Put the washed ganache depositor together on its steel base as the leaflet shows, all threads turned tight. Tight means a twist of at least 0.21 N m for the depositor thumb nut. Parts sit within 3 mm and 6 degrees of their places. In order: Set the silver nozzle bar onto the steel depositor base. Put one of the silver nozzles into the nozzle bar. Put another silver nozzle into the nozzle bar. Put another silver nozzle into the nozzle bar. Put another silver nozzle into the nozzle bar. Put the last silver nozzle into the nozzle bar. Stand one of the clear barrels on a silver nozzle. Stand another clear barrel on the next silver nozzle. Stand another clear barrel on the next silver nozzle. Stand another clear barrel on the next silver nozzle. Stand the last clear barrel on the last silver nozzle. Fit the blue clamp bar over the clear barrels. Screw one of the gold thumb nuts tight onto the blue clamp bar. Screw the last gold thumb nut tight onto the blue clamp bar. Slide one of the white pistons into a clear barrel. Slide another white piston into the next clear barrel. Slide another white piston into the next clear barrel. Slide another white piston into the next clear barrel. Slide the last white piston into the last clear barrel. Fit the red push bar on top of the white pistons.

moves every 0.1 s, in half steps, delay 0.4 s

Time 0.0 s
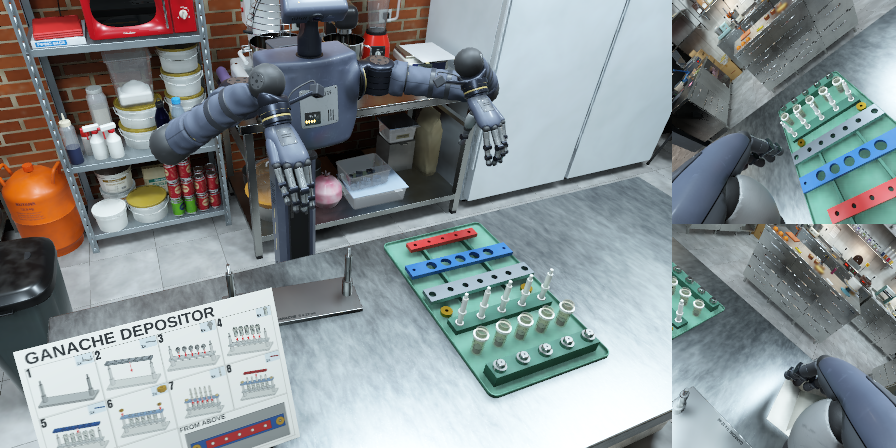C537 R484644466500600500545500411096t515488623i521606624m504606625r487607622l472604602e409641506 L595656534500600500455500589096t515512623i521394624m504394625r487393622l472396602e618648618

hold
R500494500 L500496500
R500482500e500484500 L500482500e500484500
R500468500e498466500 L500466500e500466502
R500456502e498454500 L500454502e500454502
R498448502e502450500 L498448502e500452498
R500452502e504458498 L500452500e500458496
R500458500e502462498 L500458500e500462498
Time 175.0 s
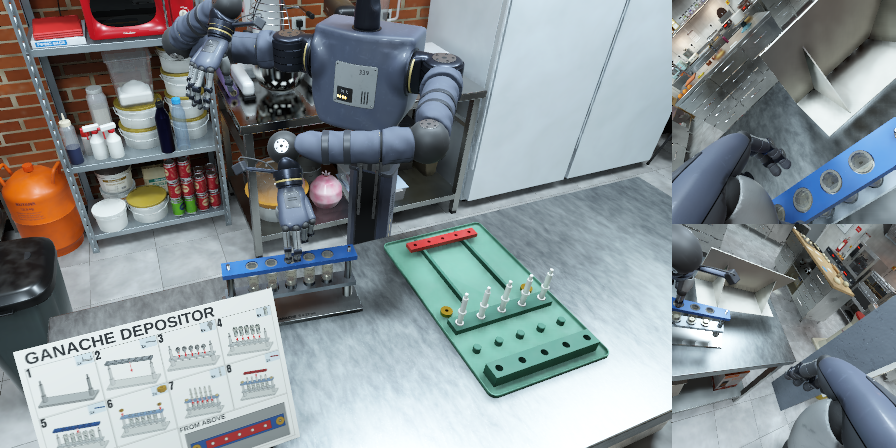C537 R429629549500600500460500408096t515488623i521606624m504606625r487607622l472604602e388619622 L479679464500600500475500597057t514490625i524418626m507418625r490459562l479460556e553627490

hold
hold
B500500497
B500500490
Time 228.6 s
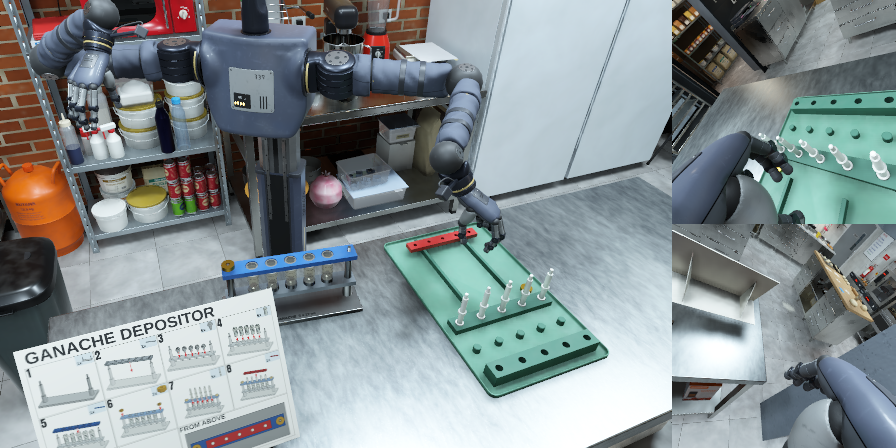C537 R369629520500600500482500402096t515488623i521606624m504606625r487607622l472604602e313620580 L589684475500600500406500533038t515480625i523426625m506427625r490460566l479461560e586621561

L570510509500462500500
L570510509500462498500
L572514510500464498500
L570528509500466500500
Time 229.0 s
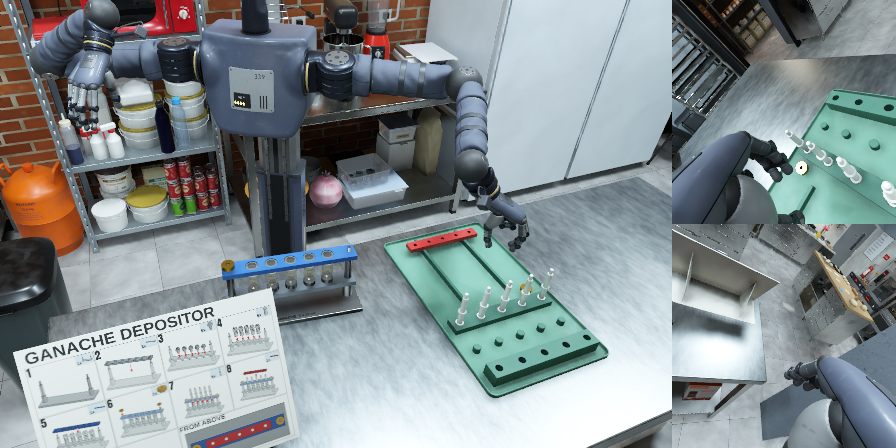C537 R369629520500600500482500402096t515488623i521606624m504606625r487607622l472604602e312620580 L605687477500600500400500506038t515480625i523426625m506427625r490460566l479461560e586622559

L564548509500468500500
L544572506500478498500
L522590503500488498500e484520461
L508584500e486520463
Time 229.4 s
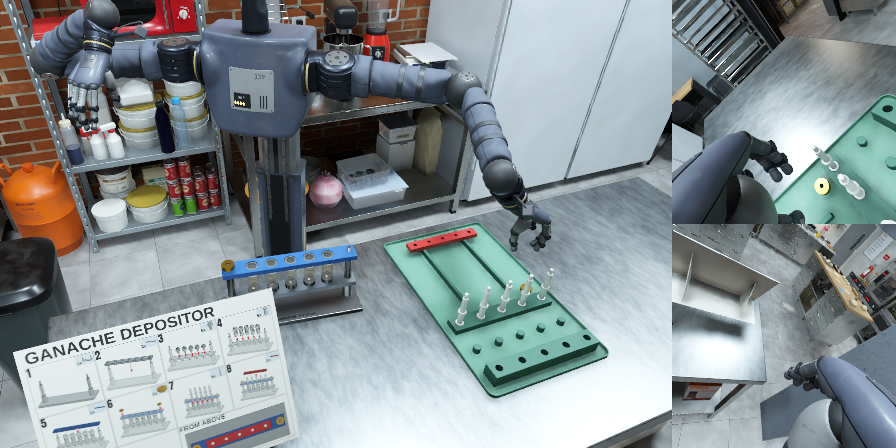C537 R369629520500600500482500402096t515488623i521606624m504606625r487607622l472604602e312620580 L621690479500600500403500478038t515480625i523426625m506427625r490460566l479461560e585623553

L500562500
L498532500
L500510502
hold
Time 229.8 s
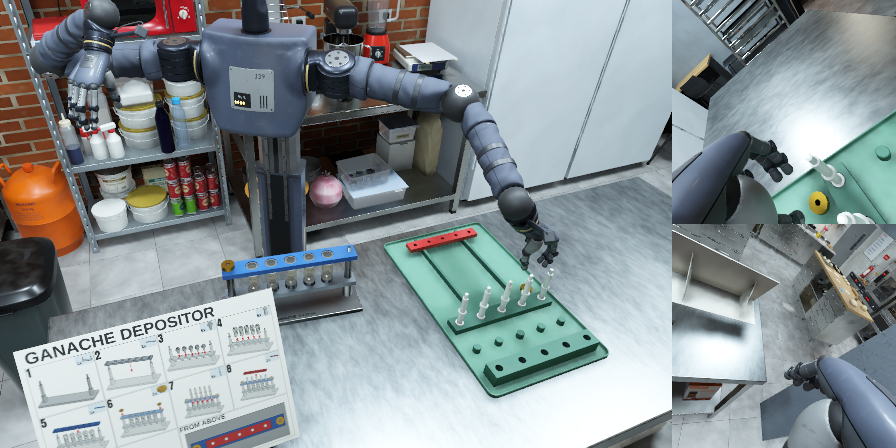C537 R369629520500600500482500402096t515488623i521606624m504606625r487607622l472604602e312620580 L629707480500600500407500464038t515480625i523426625m506427625r490460566l479461560e582628544

hold
L500518498
L500538496
L498544496
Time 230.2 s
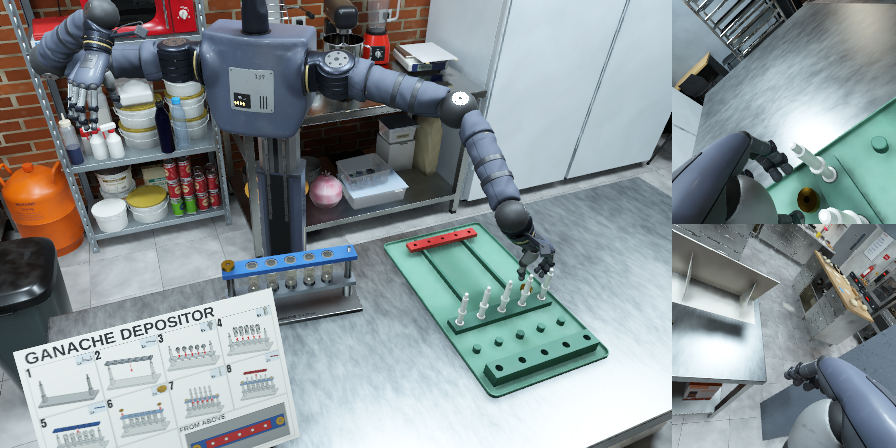C537 R369629520500600500482500402096t515488623i521606624m504606625r487607622l472604602e312620580 L629713480500600500407500464038t515480625i523426625m506427625r490460566l479461560e580631540

L500538498
L500528502
L500518502
L500508500
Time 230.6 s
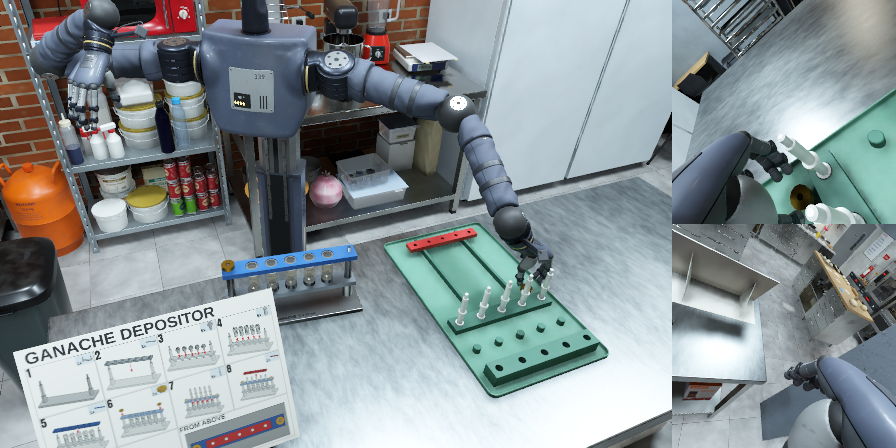C537 R369629520500600500482500402096t515488623i521606624m504606625r487607622l472604602e312620580 L629718480500600500407500464038t515480625i523426625m506427625r490460566l479461560e579632538

hold
hold
Lt500495500i500504500m500503500
Lt500494500i500505500m500504500
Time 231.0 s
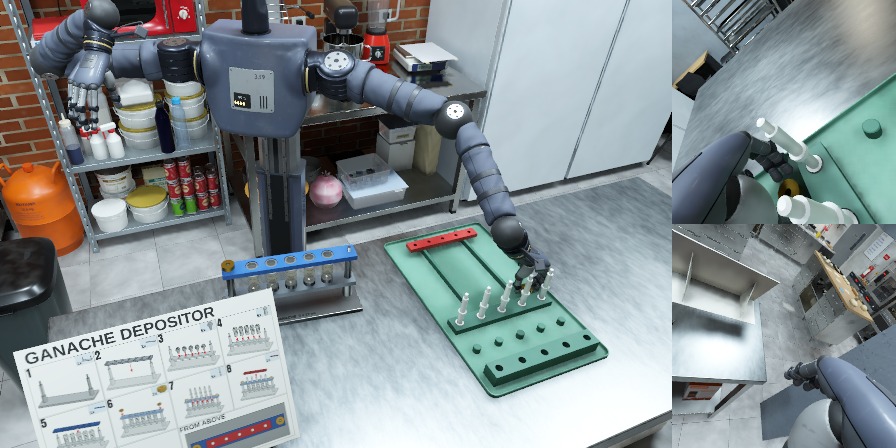C537 R369629520500600500482500402096t515488623i521606624m504606625r487607622l472604602e312620580 L629724480500600500407500464038t515480625i523426625m506427625r490460566l479461560e577636536

Lt500494500i500505500m500504500
Lt500495500i500505500m500504501
Lt500495500i500505500m500504501
Lt501500500i500505500m500505500
Li500500499m500506500
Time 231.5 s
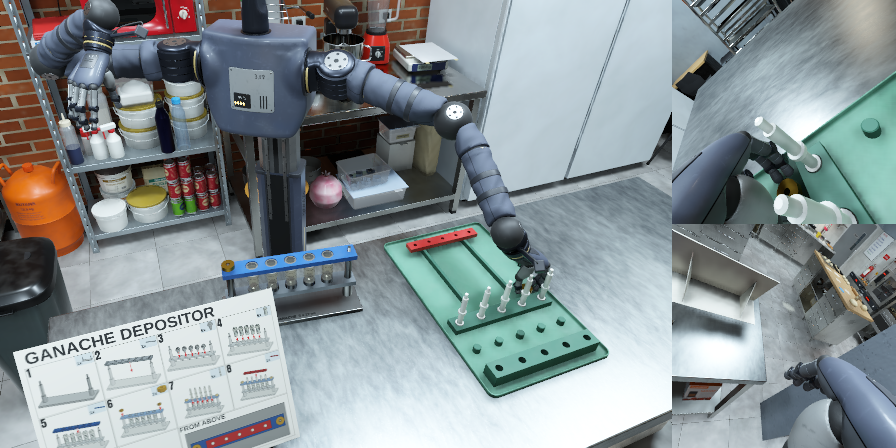C537 R369629520500600500482500402096t515488623i521606624m504606625r487607622l472604602e312620580 L629724480500600500407500464032t515476625i523430625m506429625r490460566l479461560e577636535

Lt501494498i500503499m500502499
Lt501485496i499505499m500503498r500500498l500500498
Lt501484496i499506499m500504498r500500497
Li499507498m500505498r500500497l501500497
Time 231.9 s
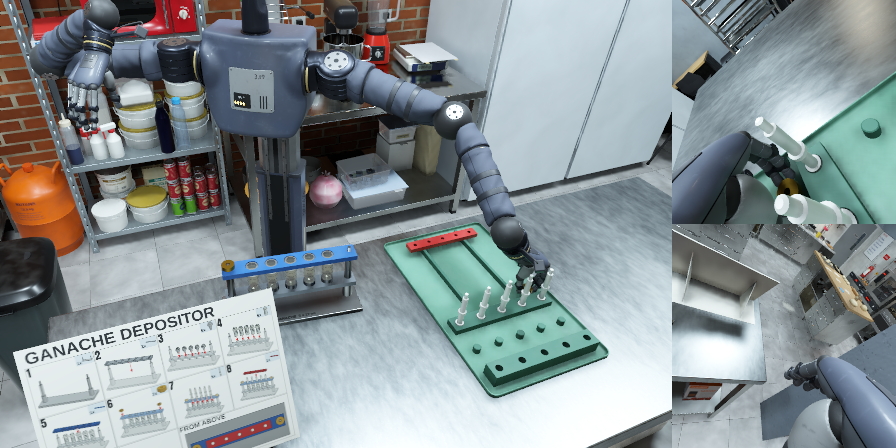C537 R369629520500600500482500402096t515488623i521606624m504606625r487607622l472604602e312620580 L629724480500600500407500464024t515473625i524434626m506434626r490460566l479461560e577636536

Lt501487497i499508498r500500497
Lm500506498r500500497l501499497
Lr500500497
Lr500500497l500500498
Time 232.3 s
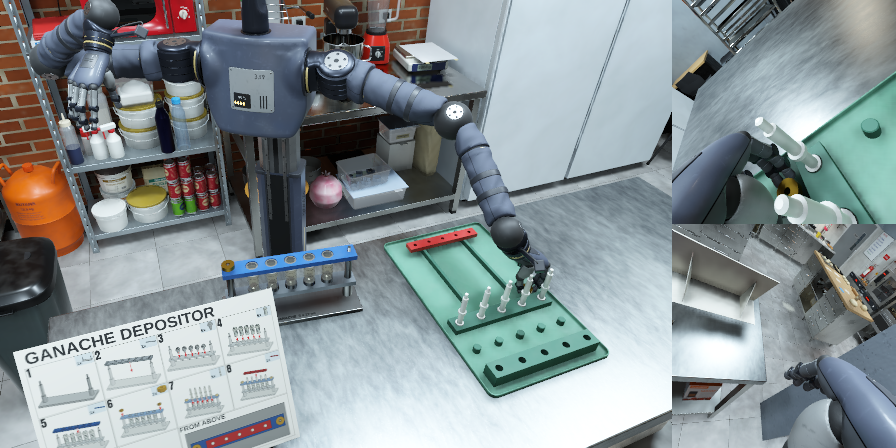C537 R369629520500600500482500402096t515488623i521606624m504606625r487607622l472604602e312620580 L629724480500600500407500464022t515471624i524434626m506434625r490460564l479461558e577636536

L500496500t501486496i499508498r500499497l500500498
L500470500t501485496l500500498
L500438500r500499498l500499498
L500410502t502485496r500499498l500499498
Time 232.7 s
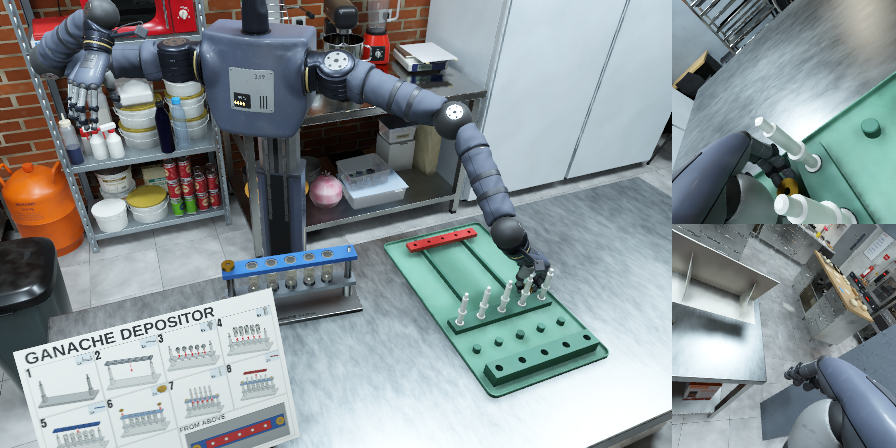C537 R369629520500600500482500402096t515488623i521606624m504606625r487607622l472604602e312620580 L629724480500600500407500464022t515471624i524434625m506435625r490460560l479460555e577636535

L496394502t502483495i498510497m500508497
L484392501500504500500r499499499l500499499
L466400498500510500500r499498499
L438422497500518500500
